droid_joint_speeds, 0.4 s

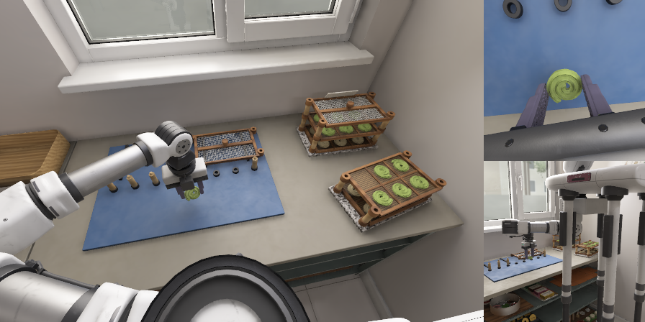R joints -75 94 97 128 91 81 120, 611 75 838, 0 0 -100, 12 -99 0, 46. Torso joints 613. Base. Head -10 50. Camera 245 -13 1400, 63 -11 -77, -18 -98 0

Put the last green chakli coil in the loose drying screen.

[0.55, -0.03, -0.07, 0.13, 0.00, 0.07, -0.36, 0.60, 0.007, 0.000, 0.000, 0.000, 0.00, 0.00]
